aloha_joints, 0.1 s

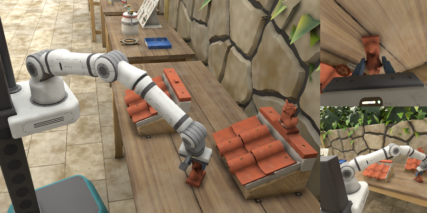R joints 64 70 49 26 66 71, 451 -610 76, 34 21 -92, -54 84 0, 48. Torso joints 556. Base. Camera -157 -1269 880, 46 71 -53, 85 -52 4
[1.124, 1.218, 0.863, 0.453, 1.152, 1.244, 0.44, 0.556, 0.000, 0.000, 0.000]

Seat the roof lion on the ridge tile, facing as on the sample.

[1.124, 1.212, 0.865, 0.452, 1.156, 1.246, 0.35, 0.556, 0.000, 0.000, 0.000]
